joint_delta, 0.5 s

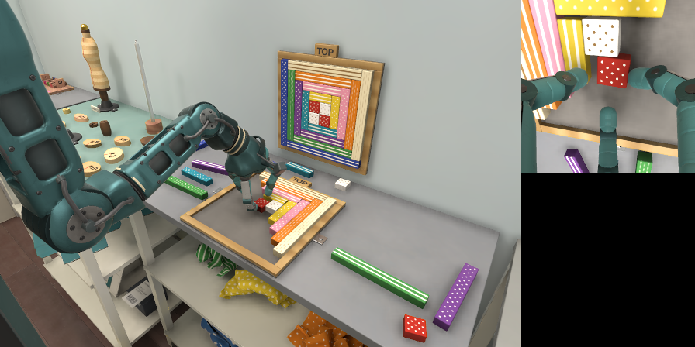R joints -32 -3 110 -24 -62 -142, 428 170 32, 18 10 -98, -98 3 -18, 43, tips 0 -31 152, 26 15 152, -25 14 151. Torso joints 710. Base. Camera 216 -421 472, 31 80 -52, 93 -38 -3

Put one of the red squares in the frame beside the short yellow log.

R504525472503504497501t500500500i500500500m500500500 B500500500
